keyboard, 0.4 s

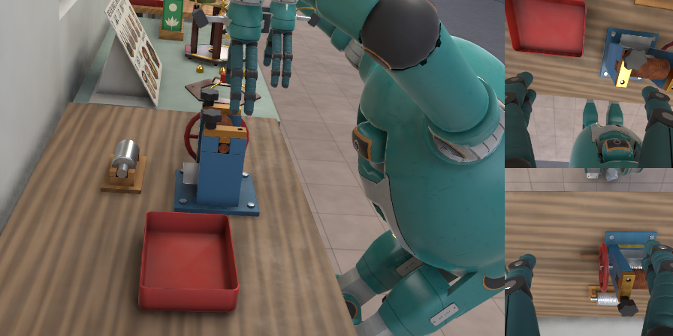R 90 352 1218, 0 100 0, 16 0 -99, 126, tips 0 -75 146, 12 74 147, -12 74 147. L 11 311 931, 0 100 0, -16 0 99, 126, tips 0 75 145, 12 -74 147, -12 -74 147. Base. Camera 590, 5 44 90, 99 -12 0

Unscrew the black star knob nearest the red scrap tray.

B -12 24 -3.4
